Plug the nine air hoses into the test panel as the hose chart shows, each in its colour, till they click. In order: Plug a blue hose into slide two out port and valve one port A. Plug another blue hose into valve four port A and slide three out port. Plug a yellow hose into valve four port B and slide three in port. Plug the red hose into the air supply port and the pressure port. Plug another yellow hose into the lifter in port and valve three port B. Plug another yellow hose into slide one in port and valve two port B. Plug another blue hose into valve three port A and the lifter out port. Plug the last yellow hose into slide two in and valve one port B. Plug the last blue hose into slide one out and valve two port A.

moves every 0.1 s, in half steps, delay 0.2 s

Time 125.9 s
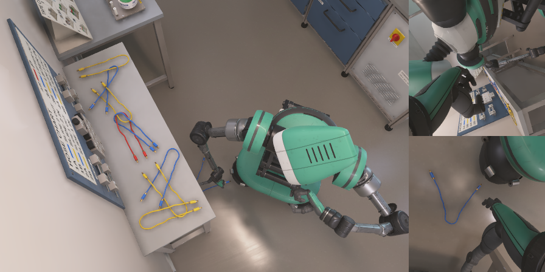C568 R498995362439575475571566522096t515464606i521629607m504631608r488631604l470624585e490869397 L580825305405530502498500400014t518474606i517432608m506457574r490460566l479461560e695848285

hold
R500500500
R501510502
R503526503500500504500
R509548507497500508500
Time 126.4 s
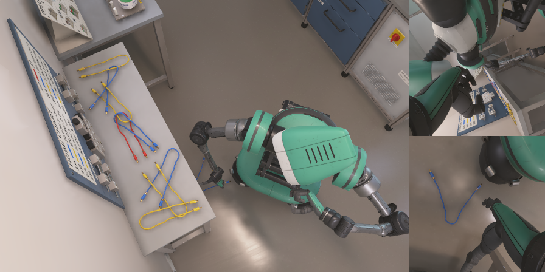C568 R498997362438575475571567522096t515464606i521629607m504631608r488631604l470624585e490869397 L580825305405530502498500400014t518474606i517432608m506457574r490460566l479461560e695848285

R517568510496500510500
R528580516496500510500e556568483
R541582522496500510500e567568483
R550576527497500508500e575564487
R556566531498500505500e575556493
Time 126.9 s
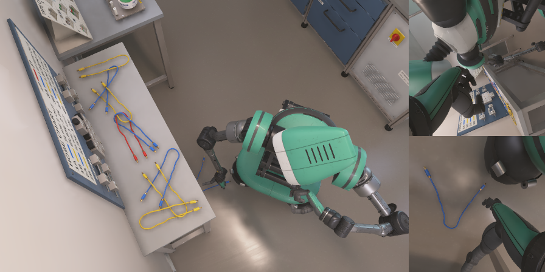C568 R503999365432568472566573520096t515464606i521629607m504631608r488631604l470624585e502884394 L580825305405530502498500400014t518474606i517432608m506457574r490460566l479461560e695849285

R553554530498498505500e568544496
R543538526
R526520515
hold
hold
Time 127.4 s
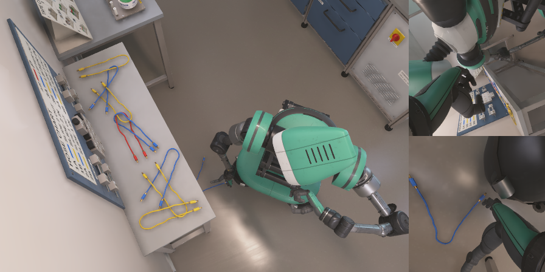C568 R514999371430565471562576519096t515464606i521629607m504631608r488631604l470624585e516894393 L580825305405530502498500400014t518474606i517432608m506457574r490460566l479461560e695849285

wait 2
R500500500
R500506500
R502516504
R503526507
R505530511
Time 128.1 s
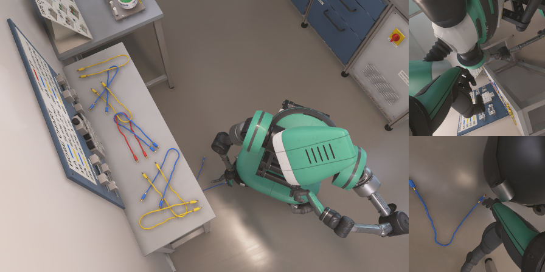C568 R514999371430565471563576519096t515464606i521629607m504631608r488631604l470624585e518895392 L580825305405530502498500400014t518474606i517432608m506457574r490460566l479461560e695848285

R505528511
R505520511
R503512507
hold
hold
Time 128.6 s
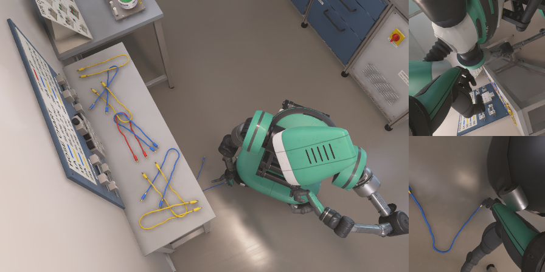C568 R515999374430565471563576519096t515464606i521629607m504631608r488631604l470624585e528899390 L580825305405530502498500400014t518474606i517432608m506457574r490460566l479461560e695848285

hold
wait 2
R499500498
R498504496
R498508496
R500512500
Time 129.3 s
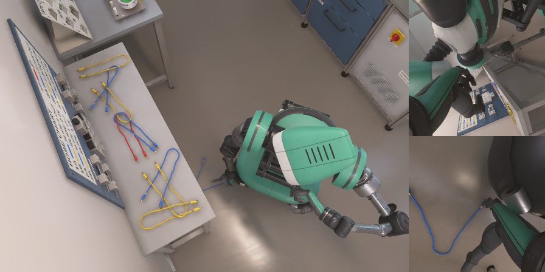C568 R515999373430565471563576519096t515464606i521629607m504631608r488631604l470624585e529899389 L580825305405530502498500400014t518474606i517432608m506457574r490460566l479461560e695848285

R503510503
R503506503
Ri498501499
hold
Ri497501499m502501500
